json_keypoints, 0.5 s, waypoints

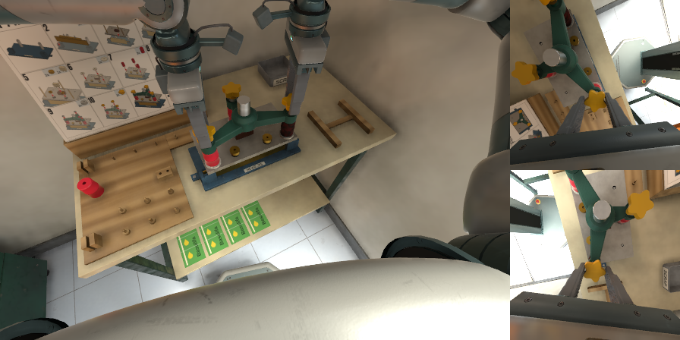R 518 -190 190, 0 0 -100, 100 -10 0, 47. L 459 34 190, 0 0 -100, -100 0 0, 47. Base. Camera 123 -15 549, 52 -10 -85, -20 -98 0
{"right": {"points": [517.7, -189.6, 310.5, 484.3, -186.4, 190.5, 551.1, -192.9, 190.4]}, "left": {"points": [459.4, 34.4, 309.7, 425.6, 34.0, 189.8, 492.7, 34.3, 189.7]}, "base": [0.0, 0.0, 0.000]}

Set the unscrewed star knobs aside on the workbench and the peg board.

{"right": {"points": [516.6, -186.7, 310.5, 505.2, -213.0, 190.5, 527.6, -160.3, 190.5]}, "left": {"points": [458.7, 35.5, 310.5, 448.6, 8.5, 190.6, 468.9, 62.1, 190.5]}}
